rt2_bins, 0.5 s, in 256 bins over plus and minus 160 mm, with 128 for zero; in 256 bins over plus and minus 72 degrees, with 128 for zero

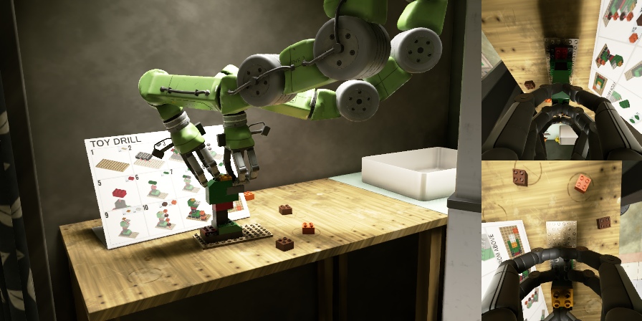R 453 36 147, -4 -8 -100, -87 50 -1, 0, tips 18 -9 130, 18 4 130, -18 16 129, -18 -17 129. L 501 114 168, -21 -39 -90, 87 -50 1, 0, tips 18 7 146, 18 -6 147, -18 -5 145, -18 7 144. Base. Camera -233 901 427, 61 -77 -20, -79 -62 -4

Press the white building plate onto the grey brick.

0 128 128 123 128 128 127 255 128 128 128 128 128 128 128 128 128 128 128 128 128 128 127 128 128 128 255 128 128 128 128 128 128 128 127 128 128 129 128 128 128 128
